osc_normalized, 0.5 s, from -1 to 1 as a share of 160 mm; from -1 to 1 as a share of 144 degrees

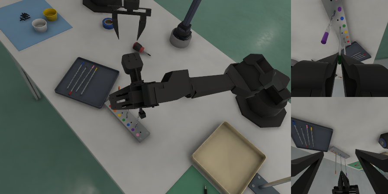R 311 -78 168, 40 37 -84, -68 74 0, 66. L 498 94 148, -24 -45 -86, 87 -49 1, 4. Camera 785 295 713, -48 -25 -84, -63 77 14

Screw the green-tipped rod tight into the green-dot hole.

[0.000, 0.000, 0.000, 0.000, 0.000, 0.000, -0.99, 0.015, 0.003, 0.136, -0.004, -0.003, 0.183, 0.43]
